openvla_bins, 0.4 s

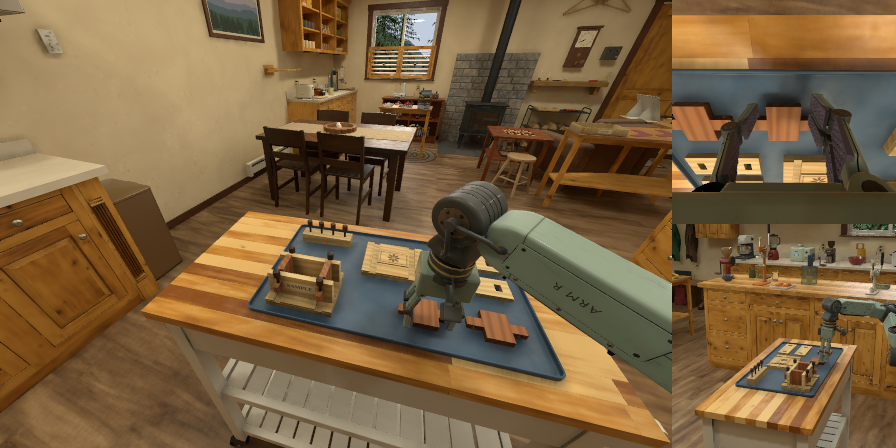R 178 180 471, 2 79 61, -97 -13 21, 65. Base. Camera 1365, 0 -84 -55

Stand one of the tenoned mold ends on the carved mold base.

128 138 135 128 128 128 136 128 128 128
